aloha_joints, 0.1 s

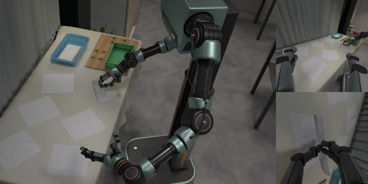R joints -27 -4 94 3 -23 -9, 386 -205 798, 68 4 -73, 73 5 68, 0, tips 0 -7 143, 12 6 145, -12 6 145. L joints 9 42 56 121 -86 -16, 490 381 1027, 38 -89 -23, -92 -40 1, 126, tips 0 75 145, 12 -74 147, -12 -74 147. Torso joints 873. Base. Camera 627 1152 2064, -24 -69 -68, -97 23 11
[0.149, 0.741, 0.979, 2.115, -1.501, -0.273, 1.00, 0.000, 0.075, 0.145, 0.012, -0.074, 0.147, -0.012, -0.074, 0.147, -0.478, -0.066, 1.633, 0.052, -0.407, -0.155, 0.00, 0.000, -0.007, 0.143, 0.012, 0.006, 0.145, -0.012, 0.006, 0.145, 0.873, 0.000, 0.000, 0.000]

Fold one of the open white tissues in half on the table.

[0.149, 0.741, 0.979, 2.115, -1.501, -0.274, 1.00, 0.000, 0.075, 0.145, 0.012, -0.074, 0.147, -0.012, -0.074, 0.147, -0.497, -0.063, 1.593, 0.079, -0.302, -0.183, 0.00, 0.000, -0.004, 0.142, 0.012, 0.003, 0.144, -0.012, 0.003, 0.144, 0.873, 0.000, 0.000, 0.000]
